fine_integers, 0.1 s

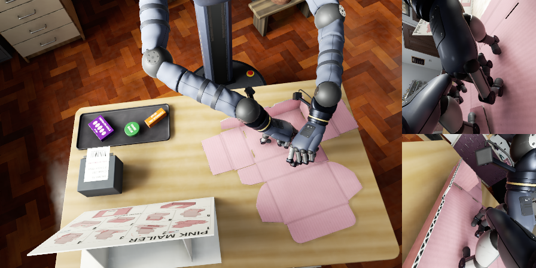R 640 -4 0, 18 -3 -98, 24 97 1, 30, tips 15 16 107, 16 78 107, 6 44 74, -10 40 66, -21 39 59. L 733 43 17, 48 5 -87, -35 93 -14, 29, tips 16 -17 107, 16 -77 108, 6 -43 74, -10 -40 66, -21 -39 59. Camera 1003 -280 943, -45 4 -89, 28 95 -10
63978,-366,-46,3573,29365,-126,2951,1473,1633,10688,1593,7775,10736,592,4393,7397,-983,4025,6603,-2118,3900,5934,73344,4296,1660,-5183,25829,-641,2888,1573,-1653,10665,1620,-7734,10783,619,-4347,7446,-1001,-4037,6646,-2113,-3898,5928

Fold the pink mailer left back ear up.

63811,-489,-2459,3527,29489,-298,2764,1760,1769,10873,1593,7756,10954,593,4410,7352,-989,4024,6604,-2089,3903,5946,73716,5051,2144,-5194,25874,-643,2883,1582,-1569,10592,1645,-7710,10782,618,-4346,7437,-1008,-4049,6635,-2082,-3889,5935
